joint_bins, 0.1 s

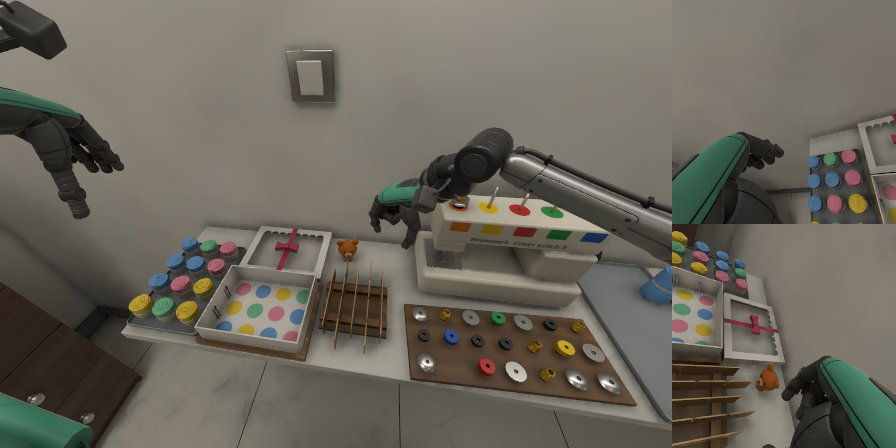R joints 82 33 -73 98 77 -63 4, 516 14 170, -1 0 -100, 51 86 -1, 32, tips 15 14 124, 15 80 125, 6 43 74, -10 41 66, -22 39 59. L joints 113 105 -71 133 79 -97 54, 352 418 340, 1 0 -100, -86 -51 -1, 96, tips 15 12 123, 21 -106 124, 4 -106 125, -13 -107 122, -28 -104 102. Torso joints 239. Base. Head 14 34. Camera 143 22 518, 72 20 -66, 24 -97 -3

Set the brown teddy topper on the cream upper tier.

126 115 125 111 125 133 124 85 128 128 128 128 128 128 128 128 128 128 128 128 128 128 128 128 128 128 128 128 128 128 255 128 128 128 128 128 128 128 128 128 128 128 128 128 128 128 129 128 128 128 128 128
